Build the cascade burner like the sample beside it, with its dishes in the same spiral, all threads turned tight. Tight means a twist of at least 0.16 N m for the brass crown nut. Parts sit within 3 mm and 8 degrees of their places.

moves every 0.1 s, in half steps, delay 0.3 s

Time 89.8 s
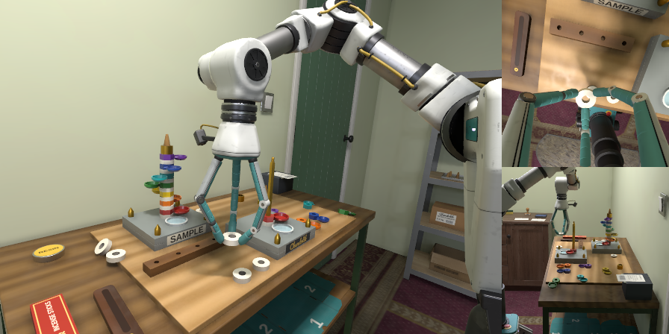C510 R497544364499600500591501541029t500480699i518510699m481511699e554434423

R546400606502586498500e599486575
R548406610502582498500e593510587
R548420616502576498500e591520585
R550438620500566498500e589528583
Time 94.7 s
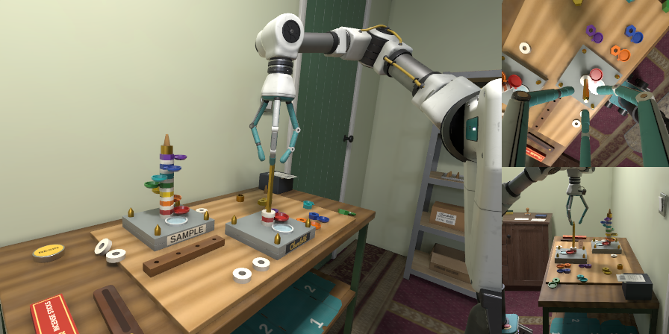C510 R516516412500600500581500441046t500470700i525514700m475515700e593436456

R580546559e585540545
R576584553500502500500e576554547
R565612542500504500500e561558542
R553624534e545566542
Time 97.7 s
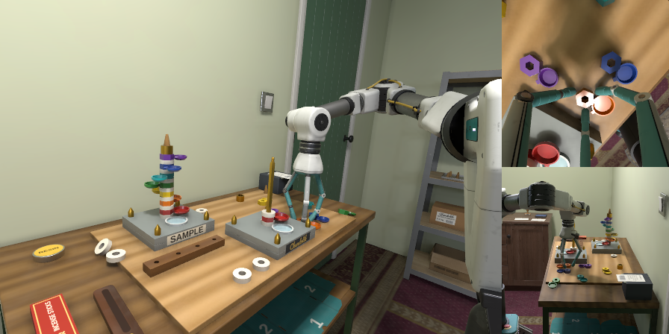C510 R543568432500600500578500438031t500478700i519511700m481511700e615469476

R500496498i486492495
R500484498502498500500t500510497m512492496
R498464496502492500500t500509498i486493496
R494432492500474500500e512474492
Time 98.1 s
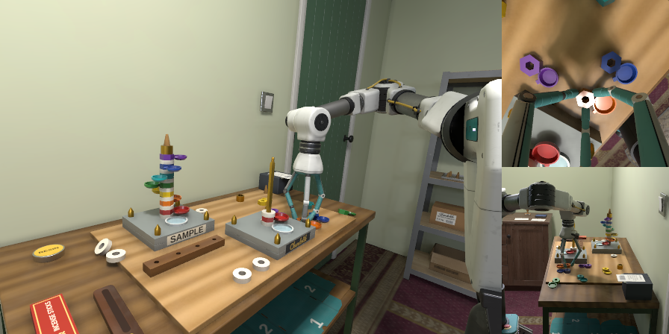C510 R543568432500600500578500438028t500480698i518510699m483511699e615469476

R488406488500452500500
R483392483500434500500
R479392481500422500500
R475400479500418498500
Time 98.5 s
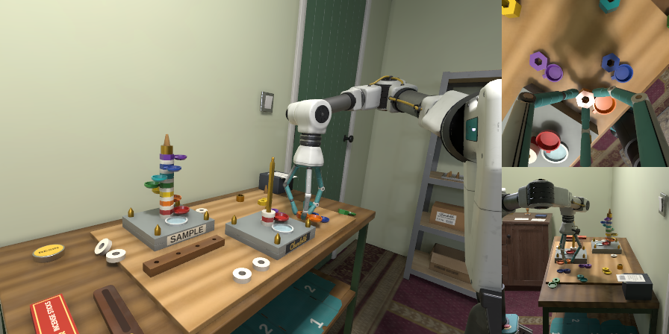C510 R542558431500600500586500449028t500480699i518510699m482511699e616465475

R473406477500416500500e480470487
R471412475500416500500e478470487
R471414475500416500500e476472487
R467418473500416500500e468476487
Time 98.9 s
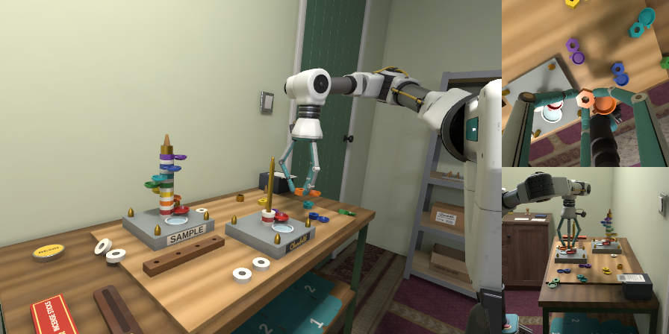C510 R538540428500600500600500496028t500480699i518510699m482511699e614459473

R463420471500416500500
R457422465500416500500
R451424458500418500500
R438436450500420500500
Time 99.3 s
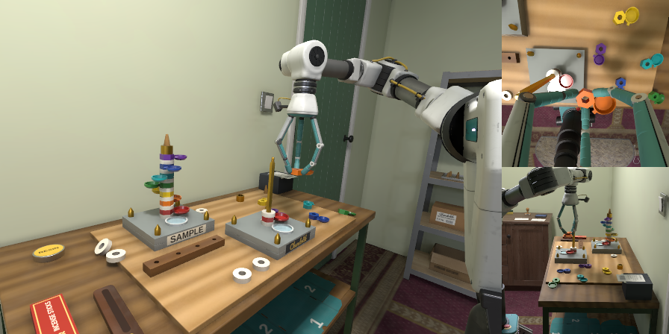C510 R532526424500600500589500546028t500480699i518510699m482511699e608454470

R428452443500428500500e419478469
R436476450500446502500i486494496m512491496
R453494460500466502500
R477502477500482502500
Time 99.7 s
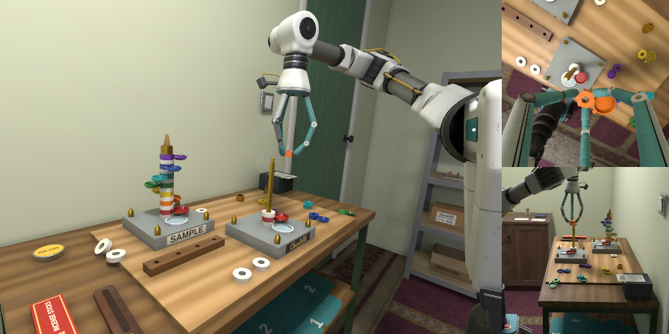C510 R522514416500600500556500583028t500480699i518510699m482511699e595449465

R490502490
hold
hold
R502504498
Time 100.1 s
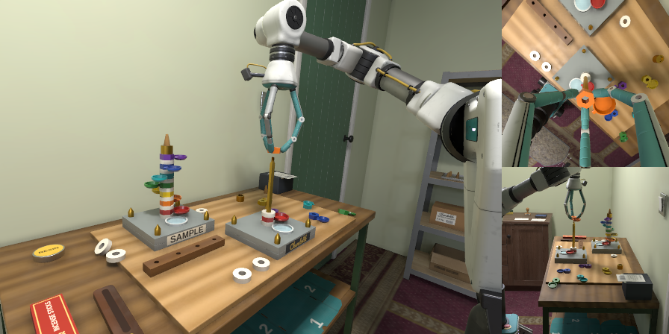C510 R516514411500600500542500591028t500480699i517511699m482510699e588449462

R500512500500498500500
R500524500
R500532500
R502536498
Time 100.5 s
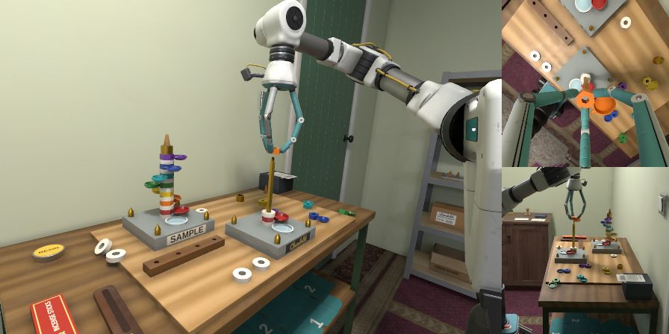C510 R516515411499600500542501591028t500480699i517511699m482510699e588449463

R502540496
R500552496
R500568498e496524510
R500588498
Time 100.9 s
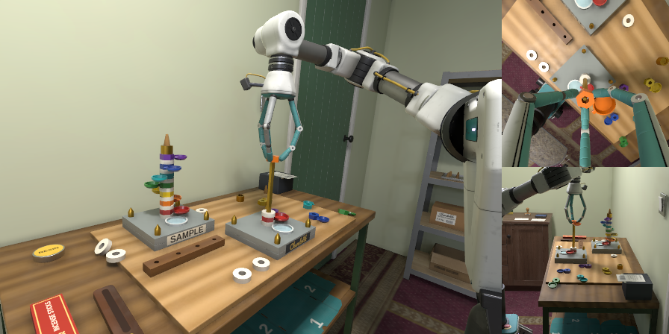C510 R516521411500600499542501591028t500480699i517510699m482510699e587452464

R500602498
R502610496
R500606498
R502580496
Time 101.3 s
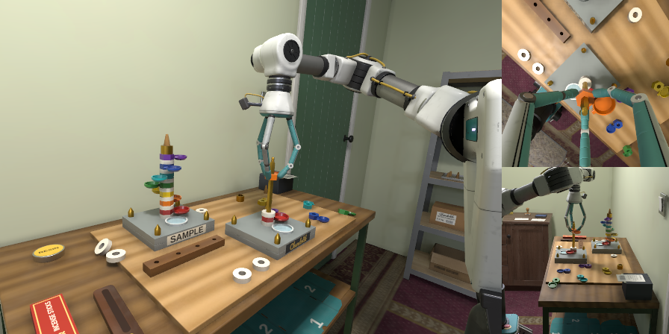C510 R516535411500600500542500591028t500480699i517510699m482510699e586457466

R502554496i488493496m513493496
R502526498
hold
hold
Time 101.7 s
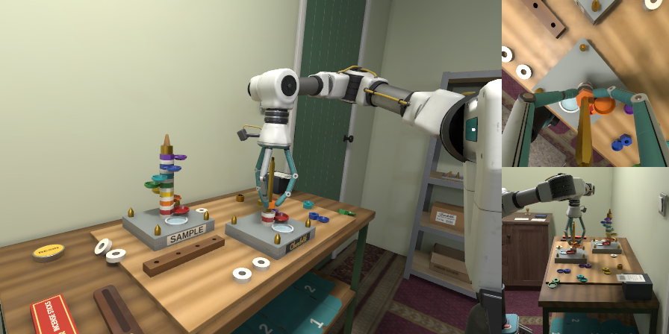C510 R516551411500600500542501591028t500480699i517510699m482510699e583465468

hold
R500498498t500505499i493497498m506496498
Rt500501500i499500500m500500501
R500496498t500499500i501501500m499501500
R500492496t500498500i501501500m499501500
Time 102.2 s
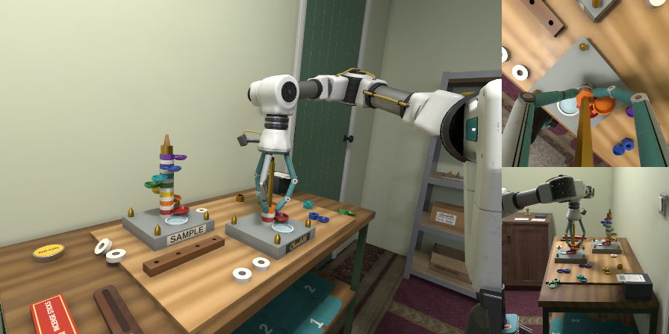C510 R516553411500600499542501591028t500479699i518510699m482510699e583465468

R500478496t500498500i502501500m498501500
R500458496t500498500i502501500m498501500e510478496
R500422498502504500500t500495500i506503500m495503500e518462495
R500388498502510500500t500495500i505503500m495503500e520446487
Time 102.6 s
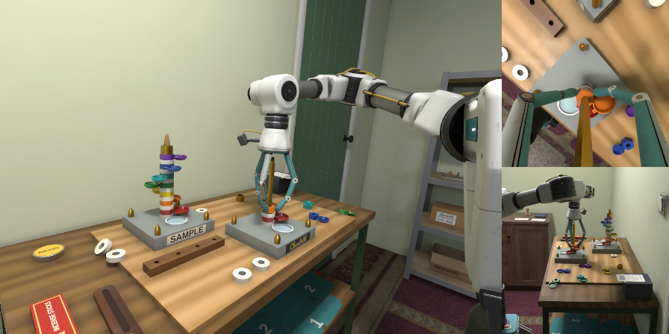C510 R516550411500600500542501591033t500477699i520511699m480512699e583465468

R500364496500516500500t500496500e525442485
R500356496500520500500t500498500
R500372494500520500500
R498394490500518498500
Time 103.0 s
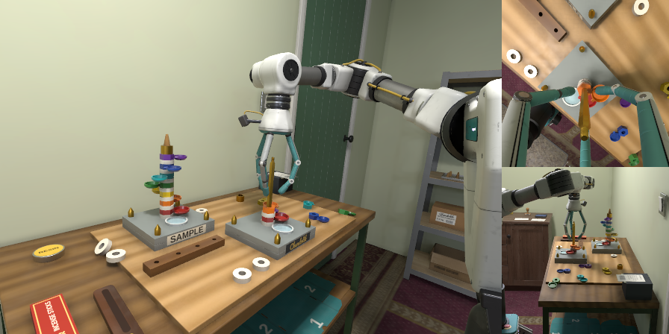C510 R515534411499600500546500589044t500472699i525514699m475514699e586456466

R491420464500520498500
R482442433500522498500e465456459
R471482399502526500500
R464524383502530500500
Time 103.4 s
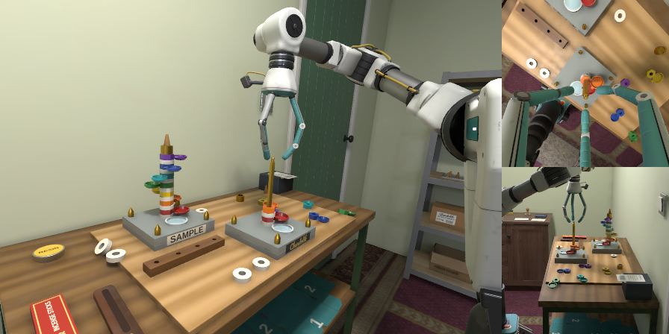C510 R515514410500600500557501582045t500471699i525514699m475515699e587448462

R464566381500532500500
R466594391500534500500e416508451
R471610403500534500500e420516453
R473618411500532500500e422522453
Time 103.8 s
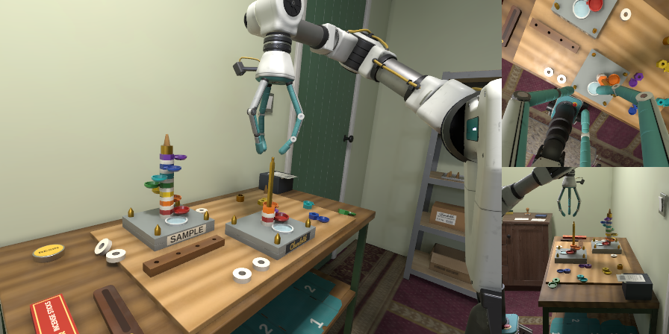C510 R510516391500600501570500571045t500471699i525514699m475515699e574442451

R477624417498530500500e422532453
R477626423498528502500
R480626431500524502500
R482620437500520502500
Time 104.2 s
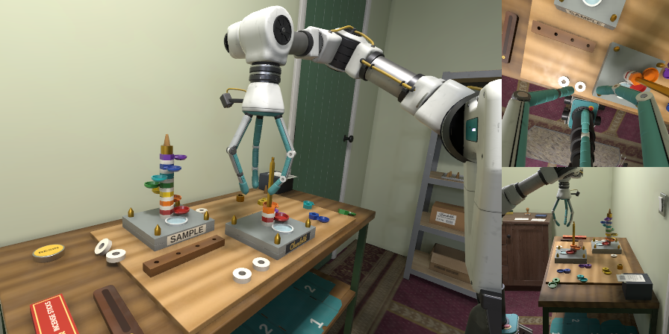C510 R505536375501600501583499556045t500471699i525514699m475515699e559445441

R486596453500516500500
R491566468
R497534484
R500514492500502502500
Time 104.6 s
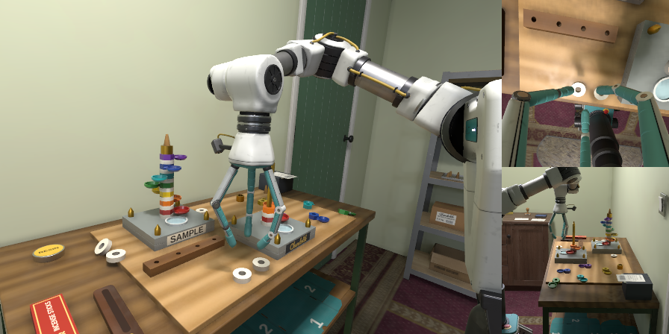C510 R501558364501600501590499544045t500471699i525514699m475515699e546453433

hold
hold
R500498498
hold
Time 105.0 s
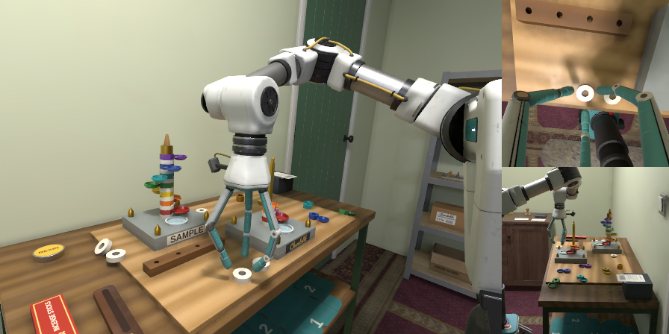C510 R501562362501600501591499542045t500471699i525514699m475515699e544455431

R500506498
R500512498498498502500
R500522498
R500524498
R500524498
R500520496
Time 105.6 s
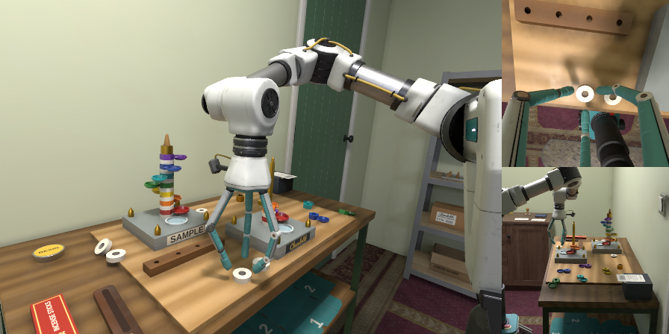C510 R501564362500600500591500542045t500471699i525514699m475515699e544456432

R500512496
hold
hold
hold
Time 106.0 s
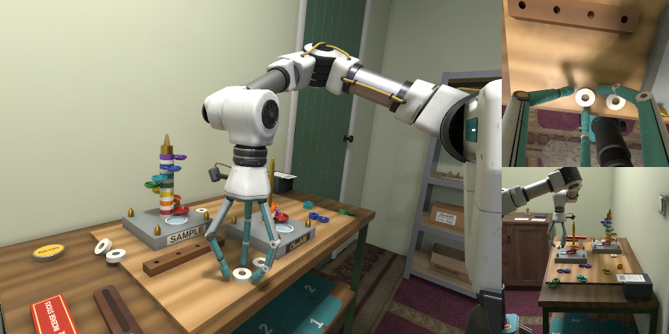C510 R501568362500600500590500543045t500471699i525514699m475515699e543459432

Rt500505500i495498500m505497500
Rt500511500i490495500m510494500
Rt500512500i490494500m510494500
Rt500503499i496497499m504497499
R500500498t500505498i492495497m508495497
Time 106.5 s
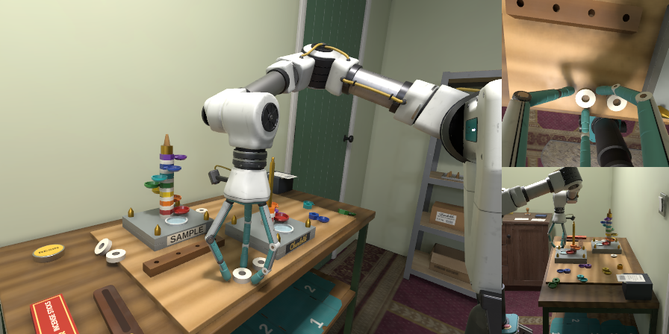C510 R501568362500600500590501543035t500476699i521512699m479512700e543459432

Rt500509496i487492494m513492494
R500490498500502500500i487493495m513493495
R502474498500504500500i488493496m512494496
R504444508500516500500e524466509
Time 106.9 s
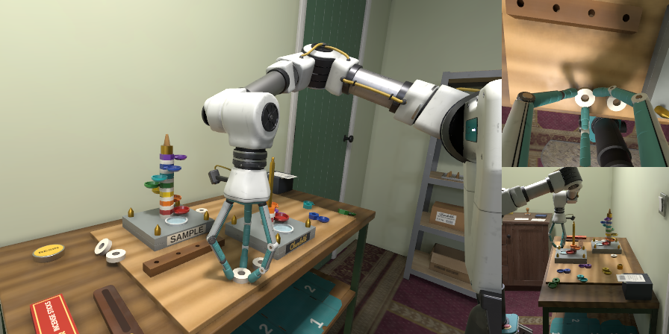C510 R501568362500600500590500543030t500478699i518511699m482510699e543459432

R509410524500534500500m511493496e543446517
R514386545502556500500e563428526
R522376559500572498500e579424533
R524380567500584498500e587428535
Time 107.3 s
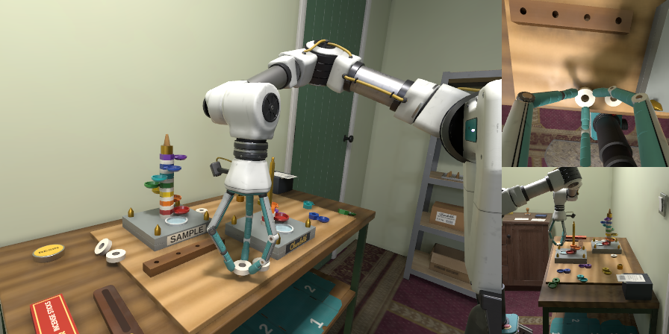C510 R501560364500600499594501534029t500479699i518511699m482511699e547453433

R526388571500588498500
R526396573500590498500
R526400573500590498500
R525404579502590500500
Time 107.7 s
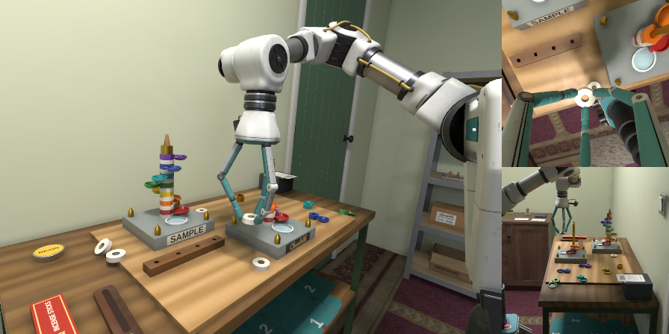C510 R505539375500600500599500487029t500479699i518511699m482510699e562440439

R529408587502588498500e595454519
R533418599502584498500
R536434607500578498500e591492541
R533460601500562498500e572516551
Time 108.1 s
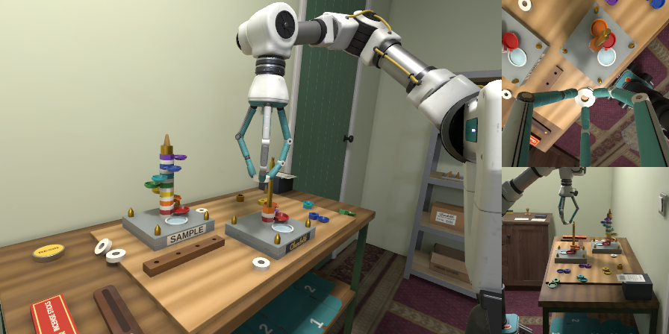C510 R509522390500600500577500436029t500479699i518511699m482510699e579431444

R525488581500542500500e551524544
R516504549502522498500e527518527
hold
hold
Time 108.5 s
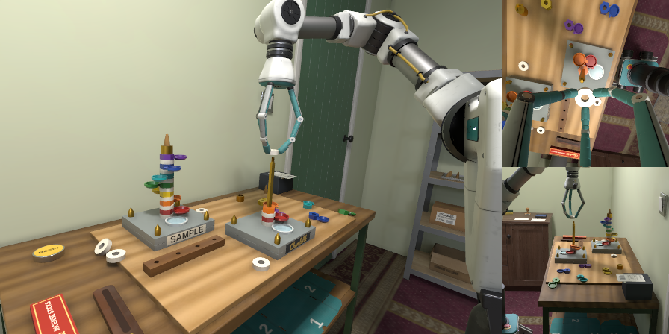C510 R515513408500600499546499411029t500479699i518511699m482510699e593431451

hold
hold
Ri489492496
R500500498
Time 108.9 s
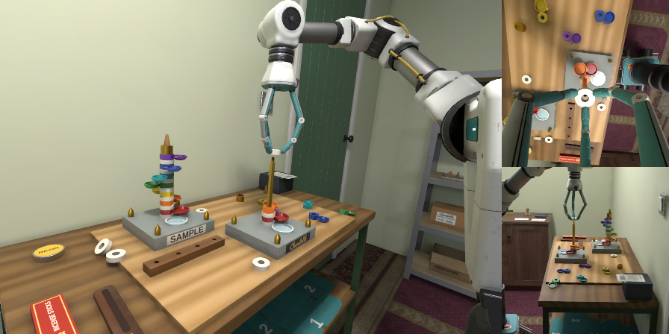C510 R516514411501600500542499409029t500479699i518511699m482510699e594431452

R498504496
R498512496
R500522496
R500530496
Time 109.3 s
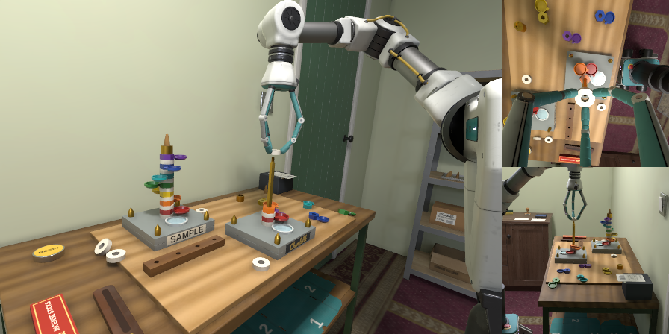C510 R516514411501600500542500409029t500479699i518510699m482510699e594431452

R500536496
R500542498
R502552498
R500568498
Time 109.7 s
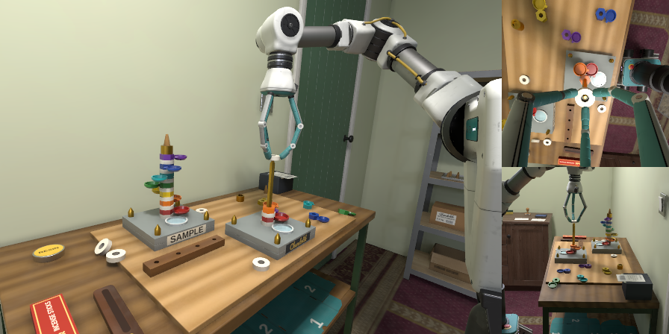C510 R515519411501600500542500409029t500479699i518510699m482510699e592433453

R500586498500500502500e480528513
R500598496
R502600496
R502586496m510492496e473548523
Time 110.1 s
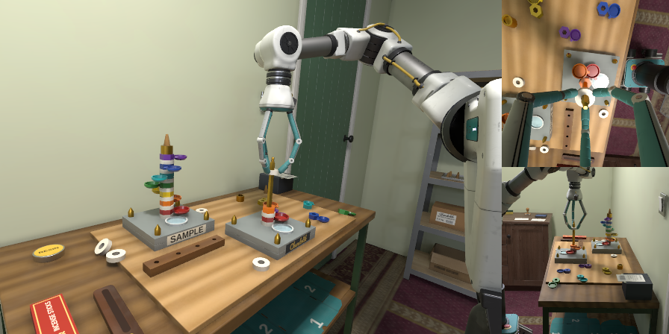C510 R515531411501600500542499409029t500479699i518510699m482510699e589437455

R500562498e479548523
R500536498e489540522
Re496522512
hold
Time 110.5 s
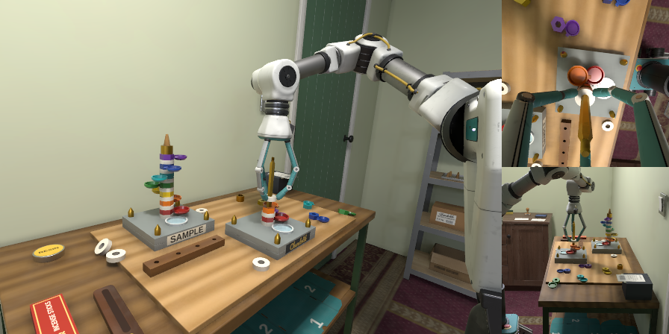C510 R515547411500600500542500409029t500478699i518510699m482510699e585444458

hold
hold
Rt500507498i491494497m508494497
R500496496t500502499i497498499m503498499
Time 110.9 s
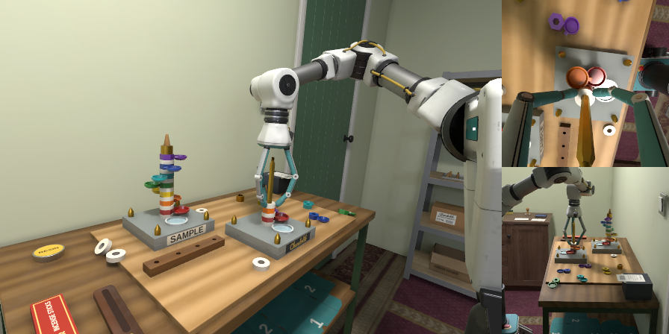C510 R516549411500600500542500409029t500478699i518510699m482510699e584446459

Rt500499500i501500500m499500500
R500492498t500499500i501501500m499501500
R500478498t500498500i501501500m498501500
R500456498t500498500i502501500m498501500
R500418496t500495500i505503500m495503500
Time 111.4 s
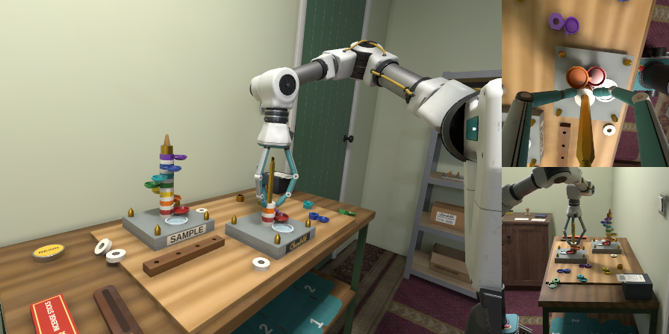C510 R515549411500600500542500409033t500477699i520511699m481511699e584446459

R500386496
R500364496e539456483
R502362498t500499500e535456479
R502380504t500499501
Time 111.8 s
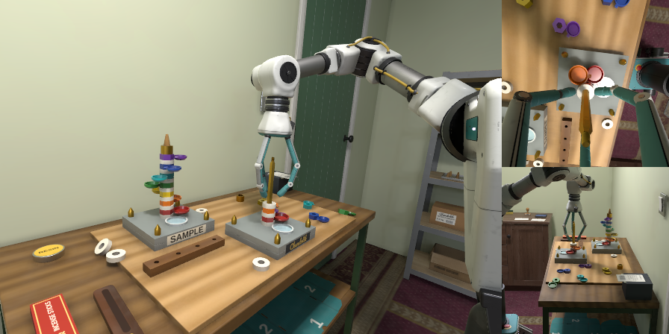C510 R515537411500600500542500409042t500472699i524514699m476513699e588442458

R501406518
R502436554500502498500i501500500m499501500
R503462594
R504502620
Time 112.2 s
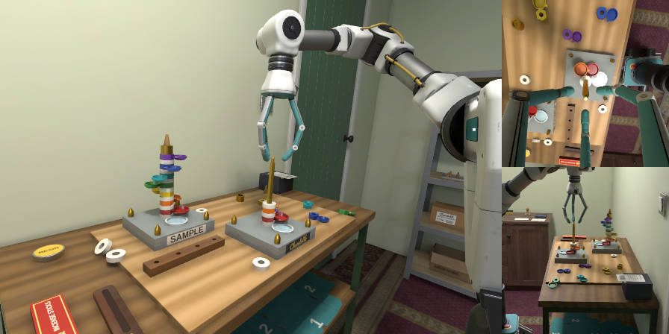C510 R516515412500600500542500409045t500470699i525514699m475514699e594435455

R504542628e537544541
R502578622
R500596614
R500606604
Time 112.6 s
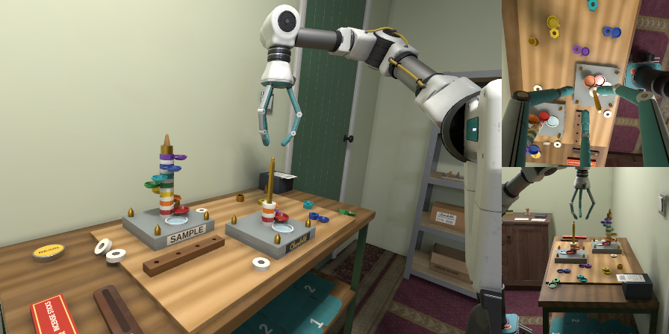C510 R516513431501600499541499409046t500470700i526514699m474515699e600440461

R501612598e510586546
R501618592502502500500e507586542
R501622588e505576534
R499620582e501566526
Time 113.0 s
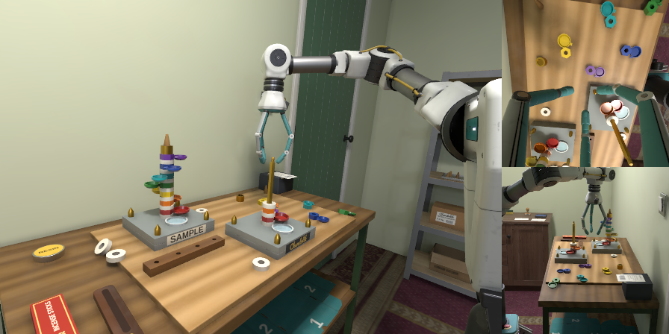C510 R516531451501600499542499409046t500470700i526514699m474515699e603451468

R500614572e499574526
R500592556
R501566538
R499530518
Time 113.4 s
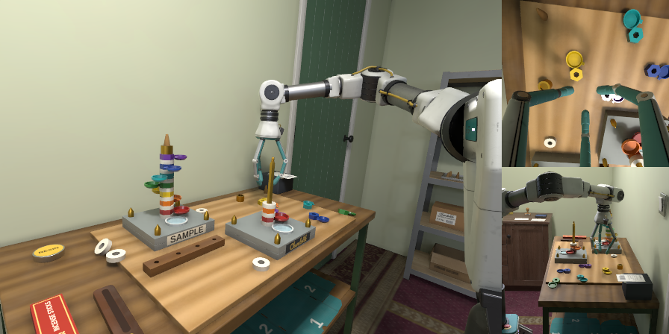C510 R515553466501600499541499409046t500470700i526514699m474515699e602464473

R502510504502500502500
hold
hold
hold
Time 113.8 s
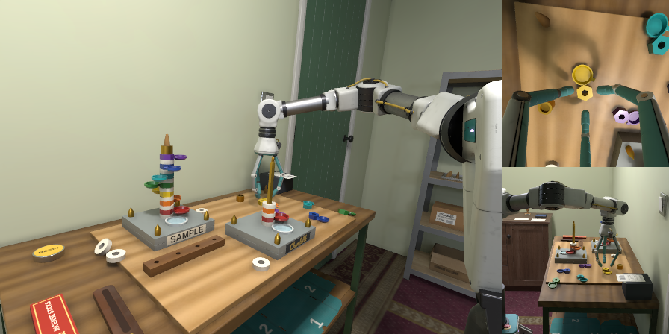C510 R515562472501600499541499409046t500470700i526514699m474515699e602470475

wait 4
R500496496
hold
hold
hold
R500506498
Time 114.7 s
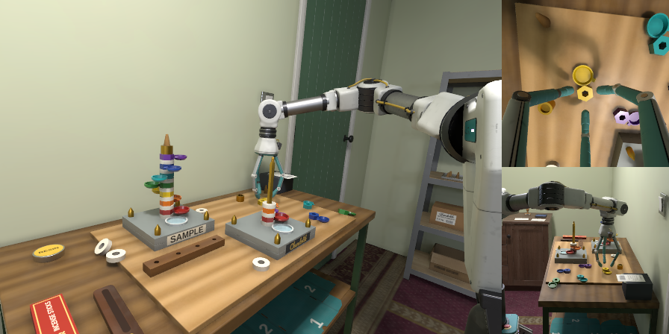C510 R515562472500600500541500409046t500470700i526514699m474515699e603470475

R500514498
R502522500502500500500
R502526500
R502524498
R500520496
